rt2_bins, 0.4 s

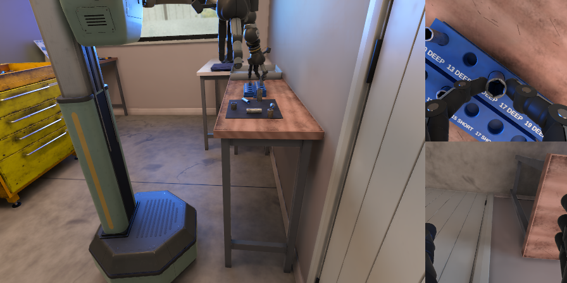R 436 -313 1063, 0 0 -100, 0 100 0, 126, tips 0 -75 145, 23 74 147, 0 74 147, -23 74 147. L 682 349 881, 30 16 -94, 38 -92 -4, 14, tips 0 17 144, 23 -85 143, 0 -15 146, -23 -86 142. Base. Camera 354 -914 1128, 3 90 -44, 100 -5 -5

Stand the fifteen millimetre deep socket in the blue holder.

0 128 128 128 128 128 128 0 128 128 128 128 128 128 128 128 128 128 128 128 128 128 121 128 128 128 255 128 128 128 128 128 128 128 128 128 128 128 128 128 128 128
